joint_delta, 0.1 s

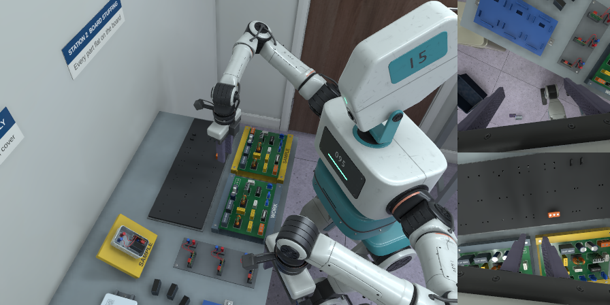R joints 130 58 -119 117 -69 87 104, 389 -264 91, 0 0 -100, -77 -64 0, 35. L joints 127 48 -102 97 -64 102 -131, 436 251 190, 0 0 -100, 0 -100 0, 128. Torso joints 258. Base. Camera 659 508 1040, -23 -62 -75, -94 34 0

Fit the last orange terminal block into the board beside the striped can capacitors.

R526529467496494507708500 B500500500
